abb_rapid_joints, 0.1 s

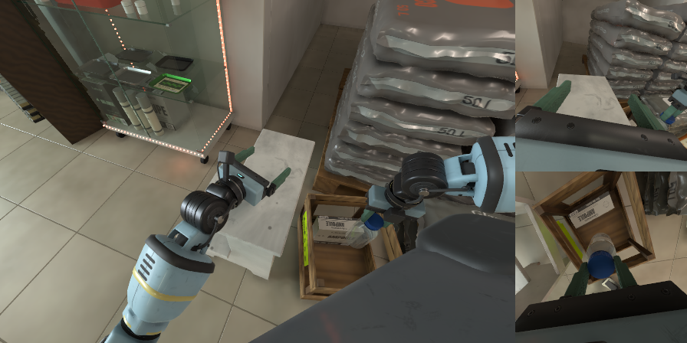R joints 88 89 -82 125 -114 61 84, 361 -426 459, -1 0 -100, -66 -75 0, 45. L joints 70 -2 -48 90 -140 31 -21, 576 -192 591, 45 -87 -19, -89 -46 0, 104. Torso joints 125. Camera 277 -30 998, 55 -25 -80, -41 -91 0
T_ROB_R: MoveAbsJ [87.9,89.0,-82.1,125.3,-114.3,60.6,84.3], vmax, fine, tool0;
T_ROB_R: g_MoveTo 44.6;
T_ROB_L: MoveAbsJ [69.6,-1.9,-48.1,90.0,-139.6,31.4,-20.8], vmax, fine, tool0;
T_ROB_L: g_MoveTo 104.3;
Set_torso [125.3];

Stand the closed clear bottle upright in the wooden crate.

T_ROB_R: MoveAbsJ [83.3,83.7,-84.4,118.9,-119.8,55.3,86.1], vmax, fine, tool0;
T_ROB_R: g_MoveTo 34.6;
T_ROB_L: MoveAbsJ [69.6,-1.9,-48.1,90.0,-139.5,31.3,-20.9], vmax, fine, tool0;
